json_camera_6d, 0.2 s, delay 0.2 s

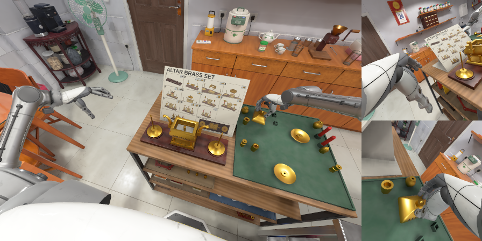R 464 -48 808, 0 63 77, -38 -71 59, 38, tips 14 24 135, 26 77 136, 7 78 136, -11 43 71. L -374 -66 668, 44 47 77, -55 81 -18, 104, tips 9 10 133, 25 -112 135, 6 -113 135, -11 -113 131. Base. Camera 654, 0 -63 -78
{"right": {"position": [0.464, -0.048, 0.808], "rotation": [-0.924, 0.293, -0.246, -0.382, -0.715, 0.585], "gripper": 0.038, "thumb": [0.014, 0.024, 0.135], "index": [0.026, 0.077, 0.136], "middle": [0.007, 0.078, 0.136], "ring": [-0.011, 0.043, 0.071]}, "left": {"position": [-0.374, -0.066, 0.668], "rotation": [0.710, 0.345, -0.613, -0.551, 0.815, -0.179], "gripper": 0.104, "thumb": [0.009, 0.010, 0.133], "index": [0.025, -0.112, 0.135], "middle": [0.006, -0.113, 0.135], "ring": [-0.011, -0.113, 0.131]}, "base": [0.000, 0.000, 0.000]}

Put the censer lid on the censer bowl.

{"right": {"position": [0.464, -0.048, 0.807], "rotation": [-0.924, 0.293, -0.245, -0.382, -0.715, 0.585], "gripper": 0.020, "thumb": [0.016, 0.034, 0.135], "index": [0.026, 0.067, 0.136], "middle": [0.007, 0.069, 0.136], "ring": [-0.011, 0.043, 0.071]}, "left": {"position": [-0.374, -0.066, 0.668], "rotation": [0.710, 0.345, -0.613, -0.551, 0.815, -0.179], "gripper": 0.104, "thumb": [0.009, 0.010, 0.133], "index": [0.025, -0.112, 0.135], "middle": [0.006, -0.113, 0.135], "ring": [-0.011, -0.113, 0.131]}, "base": [0.000, 0.000, 0.000]}
